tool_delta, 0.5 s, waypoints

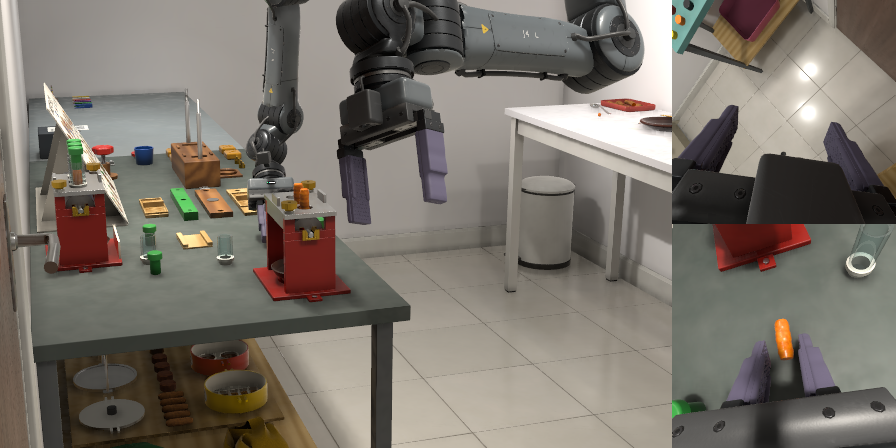R -126 568 1959, 11 70 -70, -99 0 -16, 32. L 62 264 1030, 9 88 -46, -72 38 58, 94. Base. Camera 593, 0 27 96, 100 0 0

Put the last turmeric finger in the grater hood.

R501501507500500500479 L500500499499500500500 B500499500
